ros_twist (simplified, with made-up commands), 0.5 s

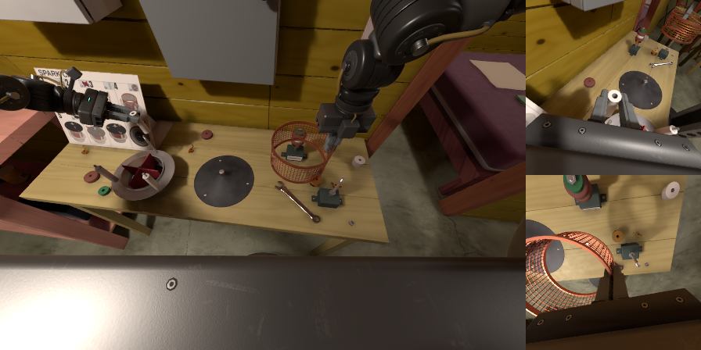R 434 -180 258, 0 0 -100, 1 -100 0, 3. L 580 420 233, 24 -81 -53, -96 -28 0, 20. Base. Camera 119 1 620, 53 0 -85, 0 -100 0

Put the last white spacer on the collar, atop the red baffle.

right_twist: {linear: {x: 0.000, y: 0.000, z: 0.000}, angular: {x: 0.00, y: 0.00, z: 0.00}}
right_gripper: {position: 0.000}
left_twist: {linear: {x: 0.000, y: 0.005, z: -0.004}, angular: {x: 0.00, y: 0.00, z: 0.00}}
left_gripper: {position: 0.017}
cmd_vel: {linear: {x: 0.000, y: 0.000}, angular: {z: 0.000}}
